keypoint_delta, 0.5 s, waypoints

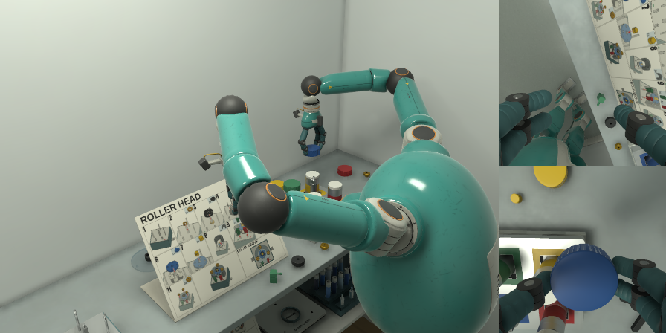R 196 784 1631, 2 100 -2, 71 0 71, 49, tips 0 -33 145, 12 33 147, -12 33 147. L -58 637 1043, -1 100 0, -30 0 95, 56, tips 0 37 145, 12 -36 146, -12 -36 146. Base. Camera 979, -2 46 89, 100 4 0

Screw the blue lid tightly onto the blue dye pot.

R494491427559498492442502500t500518496i500485497m500484497 L500501500498499504501499496t500500500i500500500m500500500 B500500500
